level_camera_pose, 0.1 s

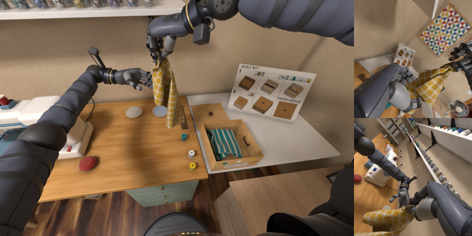R -60 179 410, -28 91 31, -92 -34 17, 0, tips 14 39 125, 22 50 126, 7 50 127, -12 47 122, -27 49 110. L -123 301 454, 74 14 -66, -67 0 -74, 47, tips 14 -16 124, 21 -78 125, 4 -78 125, -13 -78 122, -27 -80 110. Base. Head -8 48. Camera 658, 0 74 67, 100 0 0
R485545353472591531408466517000t500500500i500500500m500500500r500500500l500500500 L469575363574514434433500426047t500500500i500500500m500500500r500500500l500500500 B500500500 E500500

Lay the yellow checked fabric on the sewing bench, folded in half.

R485545352t505535482i497479490m498488493 L471575362574514434433500426047i500501500r500501500l500501500
